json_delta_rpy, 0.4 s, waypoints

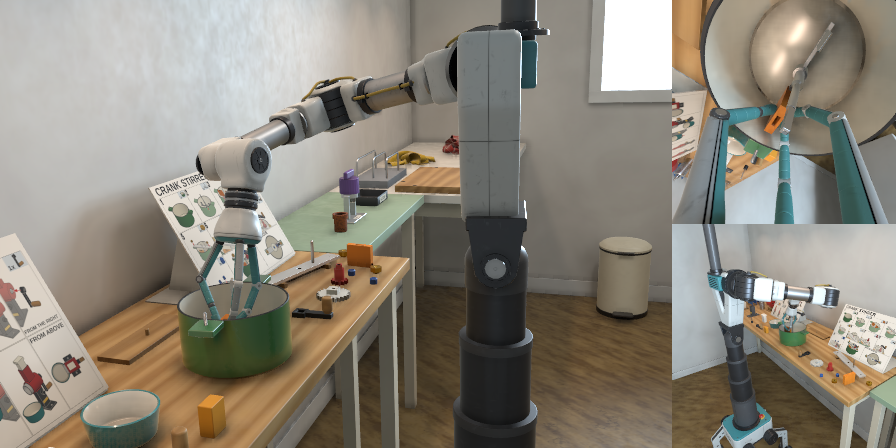R 455 58 81, 4 35 -93, -100 1 -4, 9, tips 0 -18 199, 6 4 198, -6 4 198. Base. Camera -14 1135 542, 24 -94 -24, -97 -23 -4

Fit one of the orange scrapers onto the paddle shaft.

{"arm": {"position": {"x": 0.5, "y": -0.2, "z": -12.2}, "thumb": {"thumb_x": 0.0, "thumb_y": 23.9, "thumb_z": -8.9}, "index": {"index_x": -5.2, "index_y": -17.0, "index_z": -5.1}, "middle": {"middle_x": 5.3, "middle_y": -16.9, "middle_z": -5.2}}, "base": {"forward": 0.0, "left": 0.1, "turn_left": 0.0}}
